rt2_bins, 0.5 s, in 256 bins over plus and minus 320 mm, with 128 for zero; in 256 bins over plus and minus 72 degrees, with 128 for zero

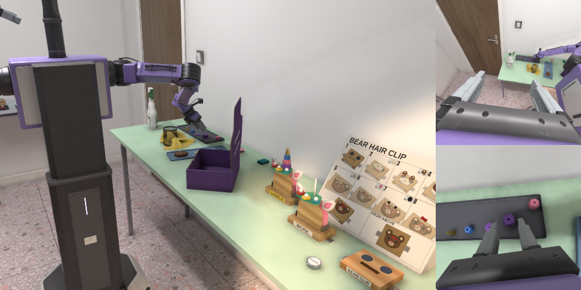R 217 -697 70, 10 -60 -79, -99 -16 -1, 40. L 438 110 637, 17 -87 -47, -98 -12 -15, 94. Base. Camera -1465 162 647, 82 -47 -34, -50 -87 0

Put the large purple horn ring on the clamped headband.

0 129 125 124 128 128 128 147 128 128 128 128 128 128 0 128 128 128
